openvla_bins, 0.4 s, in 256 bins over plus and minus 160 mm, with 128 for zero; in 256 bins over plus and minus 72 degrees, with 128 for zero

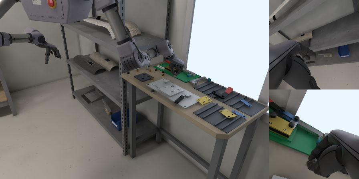R 266 -108 1363, 0 87 50, 92 -19 34, 0, tips 15 39 124, 21 55 125, 5 52 125, -11 41 59, -27 38 54. L -560 -207 1415, 0 87 49, -41 44 -79, 96, tips 15 12 123, 26 -105 124, 5 -106 125, -16 -106 122, -40 -102 103. Base. Camera 628, 0 -87 -49

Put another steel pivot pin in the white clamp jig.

128 153 76 128 177 157 0 129 132 126 128 126 126 128 126 126 128 129 126 128 129 126 128 128 128 128 128 128 255 128 128 128 128 128 128 128 128 128 128 128 128 128 128 128 128 128 128
